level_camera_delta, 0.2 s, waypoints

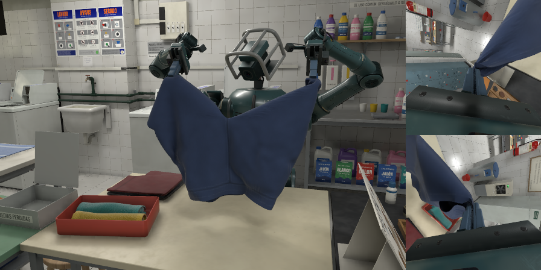R -109 63 1259, -25 58 -78, -20 -82 -54, 4. L 340 67 1113, -25 58 -78, 17 81 55, 3. Base. Camera 1397, 0 22 98, 100 2 0

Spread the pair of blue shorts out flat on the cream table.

R500499500500500500499 L500500500500500500497 B500500500
